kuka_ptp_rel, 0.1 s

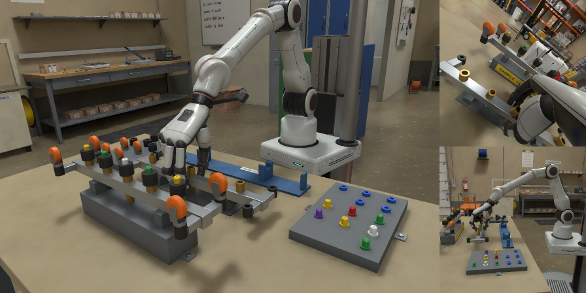R joints -12 18 100 -5 30 -11, 700 162 52, 0 0 -100, 97 23 0, 44, tips 21 34 176, 34 99 178, 9 99 178, -14 57 94, -30 56 84. Torso joints 403. Base. Camera 1085 815 402, -56 -76 -33, -79 61 -5

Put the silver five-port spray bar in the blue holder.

GRIP(33.7)
SET_index({index_x 0.0, index_y -1.1, index_z 0.0})
